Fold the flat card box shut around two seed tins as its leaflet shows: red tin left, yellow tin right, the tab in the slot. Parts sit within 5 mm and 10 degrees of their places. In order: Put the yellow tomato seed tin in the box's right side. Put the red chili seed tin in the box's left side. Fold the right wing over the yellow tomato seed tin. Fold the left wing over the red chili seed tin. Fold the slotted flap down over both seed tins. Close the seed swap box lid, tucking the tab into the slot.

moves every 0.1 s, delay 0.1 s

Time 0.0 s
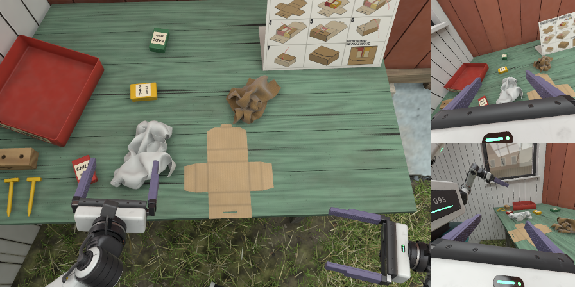C569 R573727276403507523524525594128e632774207 L455701314497550587600509498128e399699219

hold
R500497500 L500497500
R500490500e500491501 L500490500e500491501
R500482500e500482500 L500482500e500482500
R500478500e500478500 L500478500e500478500
R500479500e500479500 L500480500e500479500
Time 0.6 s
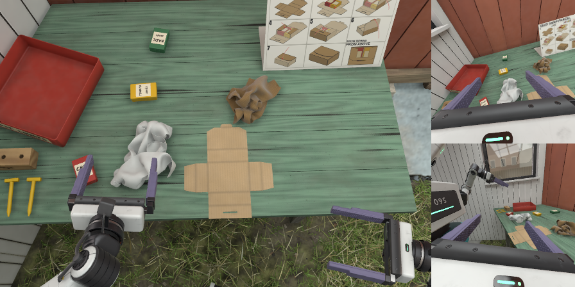C569 R573720276403507523524525594128e632767207 L455693314497550587600509498128e399693220

R500484500e499481498 L500484500e500481498
R500492500e499490498 L500491500e500489497
hold
hold
hold
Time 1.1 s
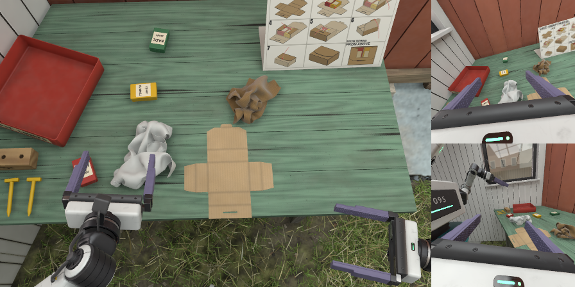C569 R573716276403507523524525594128e631763207 L455689314497550587600509498128e399688219

hold
hold
B500500506
B500500519
L499500499 B500500535
R499500500 B500500549
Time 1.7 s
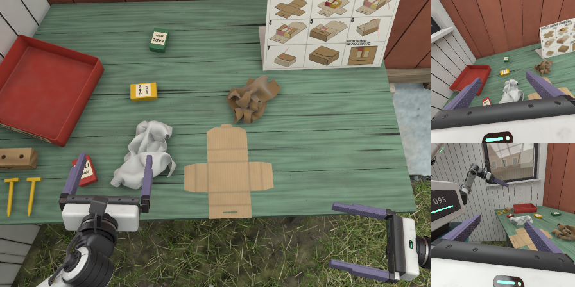C569 R568715278402507517518525595128e630763212 L448689310492550586600509503128e398688212

B500500559
R499500500 B500500566
L499500500 B500500568
B500500567
B500500562
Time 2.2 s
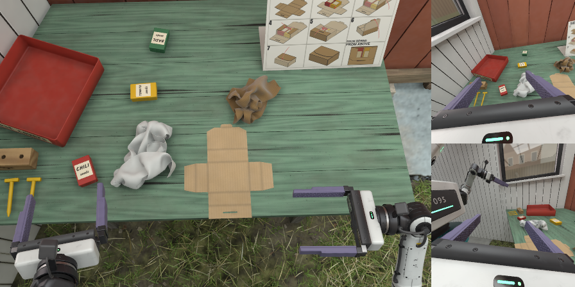C569 R548715285400507495497525597128e622763237 L423689289474550583596509525128e397688179

B500500553
L501500500 B500500540
B500500525
L501500501 B501500511
R501500500 L501500502 B509500508
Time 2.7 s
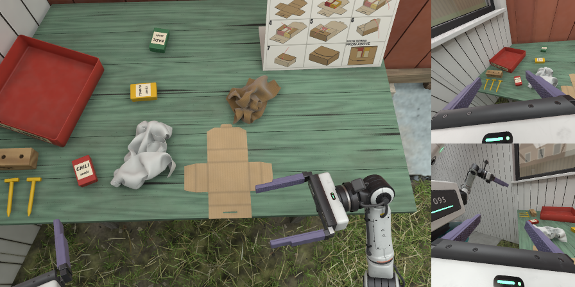C569 R532715287402507479482525595128e615763249 L409689271461550577591509540128e400688162

R501500501 B524500516
L499501502 B539501528
B549502536
L499501500 B552502539
B549502537
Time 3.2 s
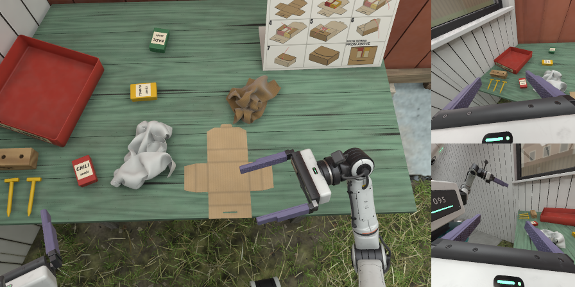C569 R521715305405507471473525593128e605763278 L400689278454550573587509548128e400688169

B540501530
B526500519
R501499498 L501499499
hold
hold
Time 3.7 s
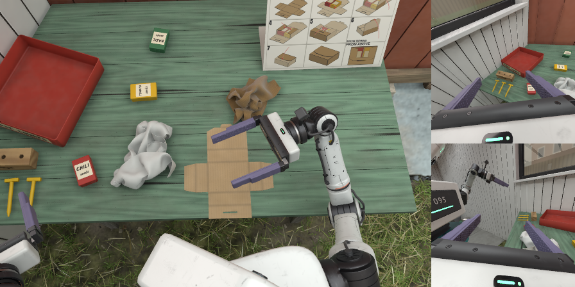C569 R510715319407507463466525590128e598762295 L391689283449550570583509555128e400688173

hold
hold
hold
hold
L500500501
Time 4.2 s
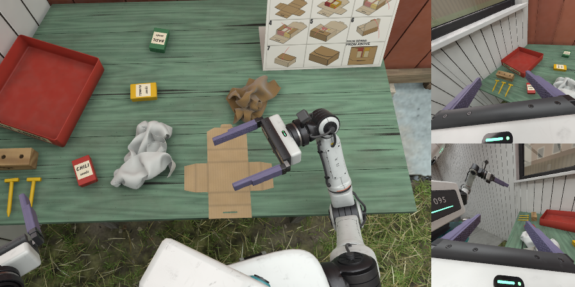C569 R511715318407507463466525591128e598763295 L392689283449550570583509555128e400688173

L500501503500501499500
L500503508501502496500
L500504514502503494500e492506510
L500507519502503492500e487509517
L501509525502504490500e485510520
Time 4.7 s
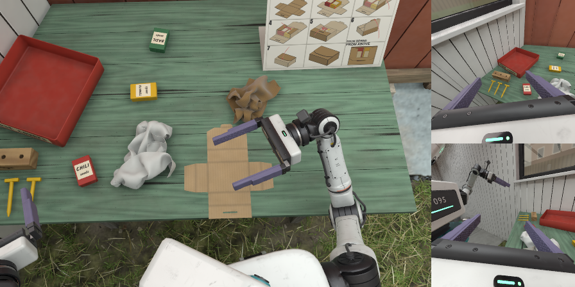C569 R511715318407507463466525591128e598763295 L392691288456553573586501552128e397690177

L502511530503506489500e486512521
L503513536503506488500e485511527
L505517541502506486500e484511532
L509522546500507485500e483513537
L512524550500508486500e486513541
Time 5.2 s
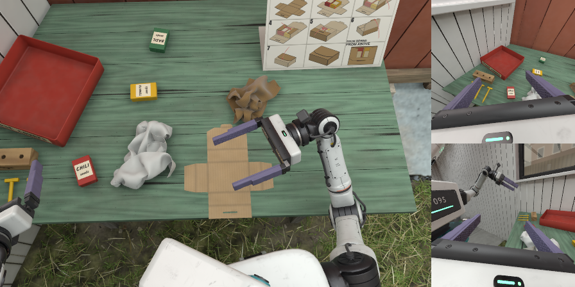C569 R511715318407507463466525591128e598763295 L394700309479559578588477541128e388697194

L517529553499508487500e488512544
Re500499500 L521534555498507488500e491510548
L526537557497507489500e494508551
Re500499500 L531540557496507491500e498506553
L535545554494507493500e502504555
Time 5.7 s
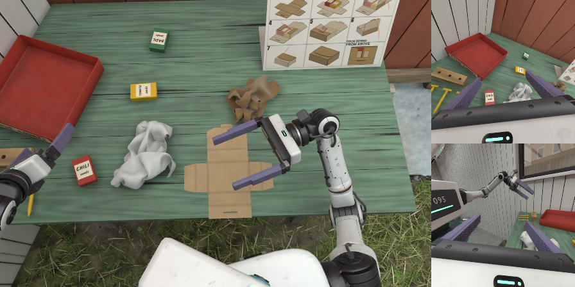C569 R511715318407507464466525591128e598762294 L407719340504565576586459530128e384702222

Re500502501 L537546552494506496500e507501555
L539548548494506499500e511499554
L539548543494506501500e515498552
Re500500500 L537546539495506504500e519495549
L533543535496505507500e523493546
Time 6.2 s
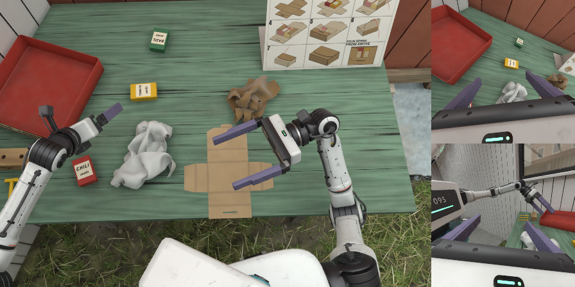C569 R511715318407507463466525591128e598762295 L428745366514574566589461525128e391701252

Re500501500 L529539531497505509500e525492543
L524535528498505510500e526493539
L519530525499505510500e527491535
L515524523500505511500e527489530
L511517521501504511500e526490526
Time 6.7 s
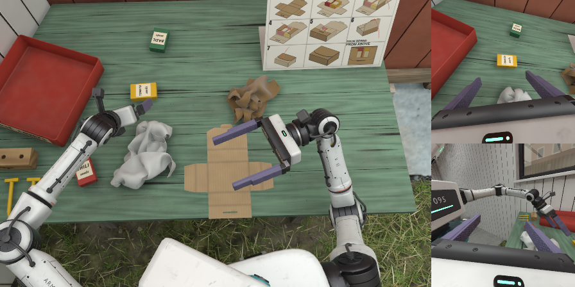C569 R511716318407507463466525591128e598763295 L440764381506579561596480517128e406696273

L508512519501504511500e525492523
L506509516501504510500e522493518
L505505514502503509500e518494513
L503503511502502507500e515496511
L502501509502502505500e510496506
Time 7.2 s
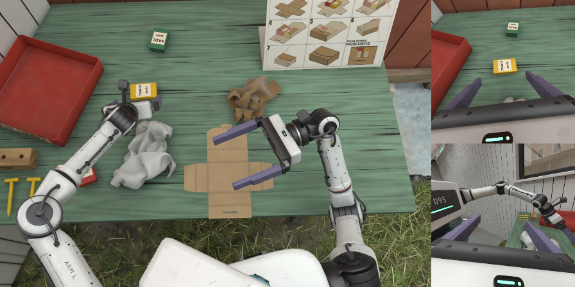C569 R511715318407507463466525591128e598763295 L443768390495578563599497511128e417693282

L501500506501501503500e507497504
Le504497502
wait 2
L500500500
hold
R503504501501500498460 L500504505501500500488
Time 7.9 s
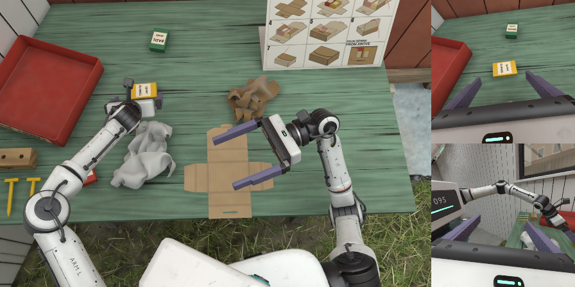C569 R511715318407507463466525591128e598763295 L444768391494577564600500510128e419692283

R510511504503501495460 L501512513501501501500
R517520507505503491460 L502519520
R522527509506503488500 L502522523
R525529510507503487460 L501521522
R526530511507503486460 L500519519
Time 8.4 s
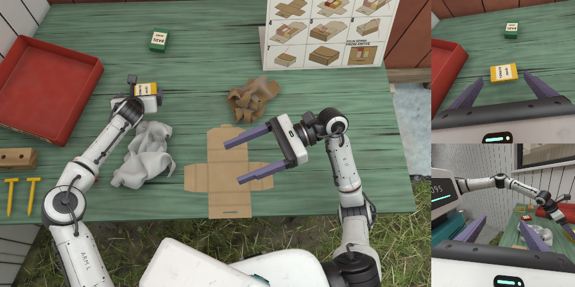C569 R519725322408523468473522594080e608759293 L444777400494577564600500509116e429703289

R526531510507503485460 L500515514
R527531511507504485460e519492495 L499510509
R527530511507504486471 L499505505
R527530511508503486500
R527530511508503485500e523486492
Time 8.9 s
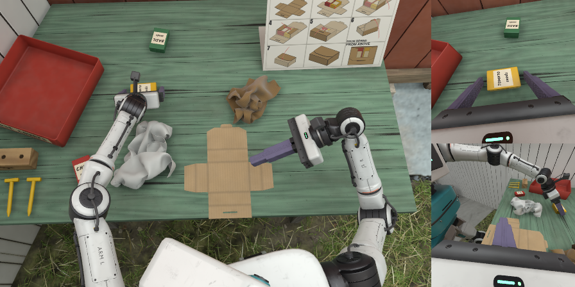C569 R533742328416551480485515598000e619755290 L444783406494576564600500509116e435709292

R527530511507503485500e528481491 L500500500
R526531511507503486500e525484490
R525532510507504486500e517490489
R521529508507503487500
R516523506505502490500
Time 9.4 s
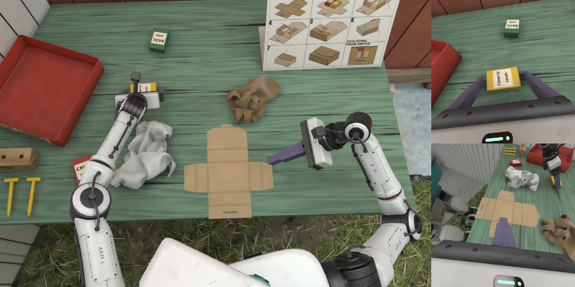C569 R548759334432573493494504600000e630748284 L444783406494576564600501509116e435709292

R510516504503502494500
R504508502502501497500
R501502501
R500500501500500499500
hold
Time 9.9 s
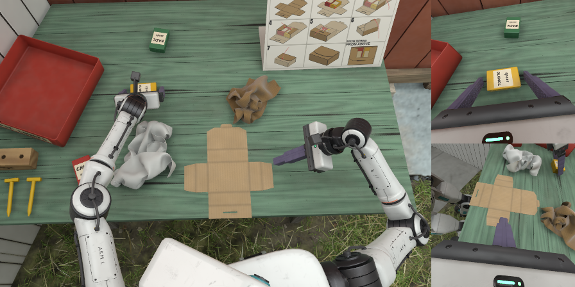C569 R551765335438579498496500600000e632747283 L444783406494576564600501509116e435709292

hold
hold
hold
L500500500500500500463
hold
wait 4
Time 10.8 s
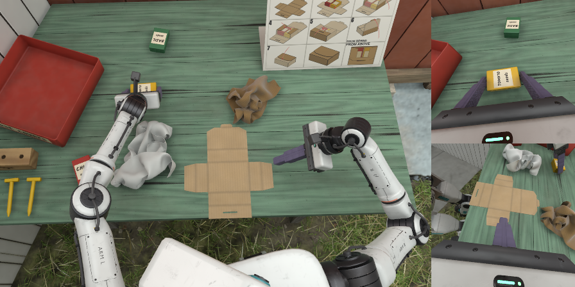C569 R551765335439579498496500600000e632747283 L444783406494576564600501509088e435709292

hold
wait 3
R512500498 L500493500
R524500496 L501485499
R529500495 L504476496
R527500495 L507474493
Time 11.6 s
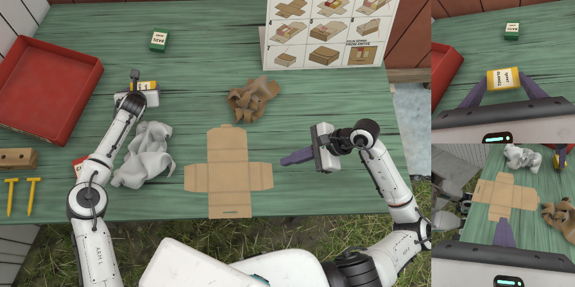C569 R560765334438579498496500600000e636745278 L445777405494576565600501509088e433705291

R516500496 L508474492
L508478492e493480497
L505487495e497487499
Le499495499
hold
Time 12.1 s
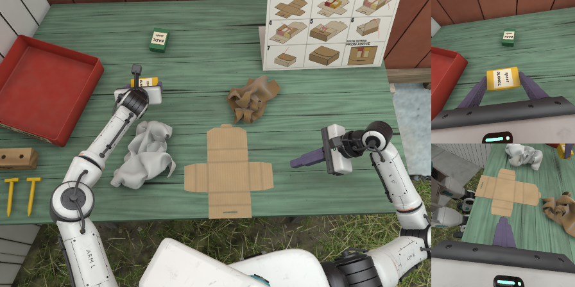C569 R564765333439579498496500600000e637745275 L448768402494576564600501509088e429697290

hold
R501500500 L506493506504503501500
L513487512509505502500
L519482514511507502500
L524481513512509502500
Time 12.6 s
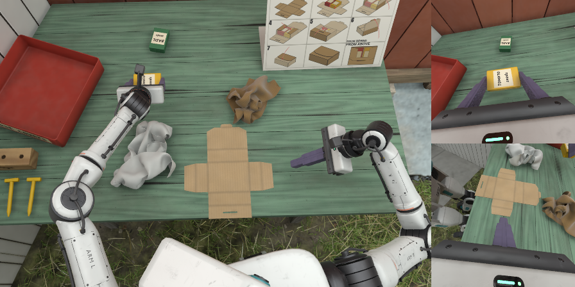C569 R564765333439579498496500600000e637744275 L453763406497569572600502502088e430696290

L528480511512510502500
L531481509512511501500
L534481506511512500500
L536483502510513500500
L539485498509514499500
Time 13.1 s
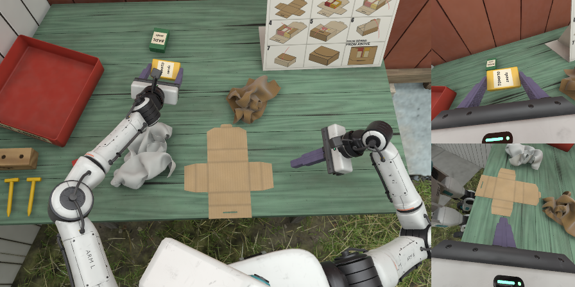C569 R564765333439579498496500600000e637744275 L470753410513552584598506482088e429695289

L541487494508515499500
L542489490507516500500
L543491486506516500500
L542494482504517499500
L541496479503517499500
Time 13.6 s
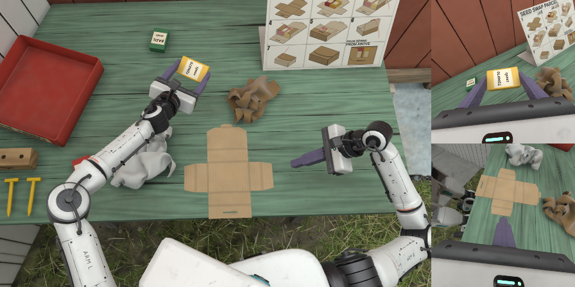C569 R564765333439579498496500600000e637744275 L494747404539542582588509454088e428696289

L540499475502517500500
L540502471501517501500
L538505468500518501500
L535507466499518502500
L531509464498517503500
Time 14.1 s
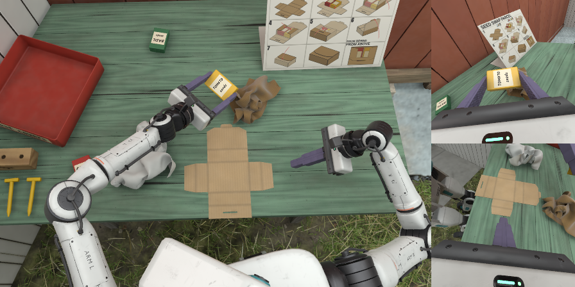C569 R564765333439579498496500600000e637744275 L517749386565542564566511426088e430691289

L527511463497515503500
L523513463496515504500
L519514463496515505500
L516515461496515506500e515480500
L513517460495514506500e516481500
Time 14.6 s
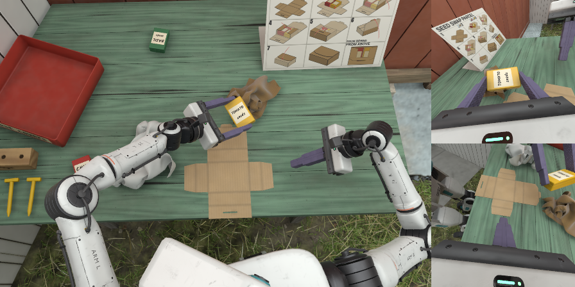C569 R564765333439579498496500600000e637745275 L527756367575550543544511411088e436681289

L510519459495514507500e517482500
L507520459495514508500
L503520460495513508500
L499520461494512509500e509491499
L495521462495512510500e507493499
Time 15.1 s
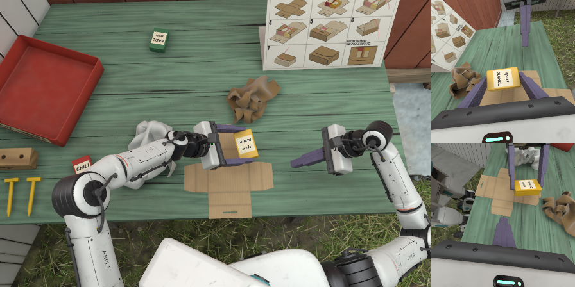C569 R564765333439579498496500600000e637744275 L530767344574564518519506402088e443674289

L493521464495511510500e508493499
L491518469496510510500e508493499
L491514476497508509500e506495499
L495509486498504505500
L498503495
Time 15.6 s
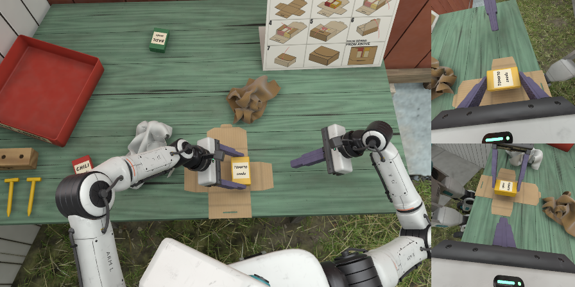C569 R564765333439579498496500600000e638745275 L526775330565576503503501400088e446671289

L499500499
L500500500500501500500
hold
hold
L499507501
